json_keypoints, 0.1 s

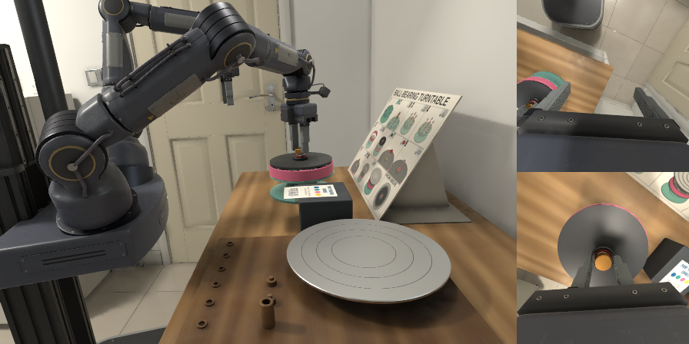R 563 17 134, 0 0 -100, 29 -96 0, 37. L 402 264 267, 0 0 -100, 0 100 0, 110. Base. Camera 282 -843 329, 17 95 -28, 98 -20 -8
{"right": {"points": [562.7, 16.2, 254.3, 554.3, 43.8, 134.4, 570.8, -10.6, 134.2]}, "left": {"points": [401.8, 263.6, 386.5, 401.6, 328.6, 266.5, 401.6, 198.6, 266.6]}, "base": [0.0, 0.0, 0.000]}

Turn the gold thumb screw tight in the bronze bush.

{"right": {"points": [562.6, 16.2, 254.5, 559.6, 26.3, 134.5, 565.4, 7.1, 134.4]}, "left": {"points": [401.8, 263.8, 386.5, 401.6, 328.7, 266.5, 401.6, 198.7, 266.6]}, "base": [-0.1, -0.1, 0.000]}
